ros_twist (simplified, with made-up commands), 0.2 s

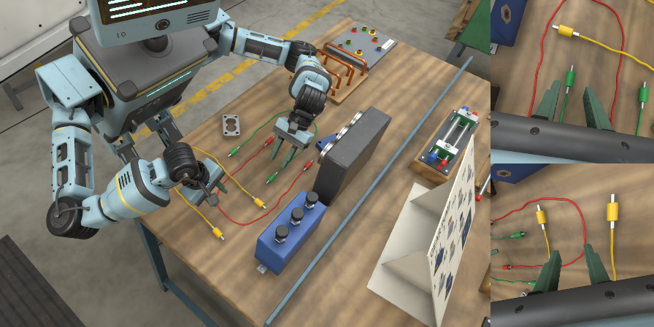R 521 -127 97, 18 39 -90, 5 -92 -38, 34. L 547 109 74, 3 -53 -84, -100 -6 0, 34. Base. Camera 899 -490 928, -38 48 -79, 72 69 6

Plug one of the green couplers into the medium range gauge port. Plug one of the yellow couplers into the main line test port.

right_twist: {linear: {x: 0.103, y: 0.205, z: -0.066}, angular: {x: -0.68, y: -0.44, z: -0.15}}
right_gripper: {position: 0.034}
left_twist: {linear: {x: 0.000, y: 0.000, z: 0.000}, angular: {x: 0.00, y: 0.00, z: 0.00}}
left_gripper: {position: 0.034}
cmd_vel: {linear: {x: 0.000, y: 0.000}, angular: {z: 0.00}}
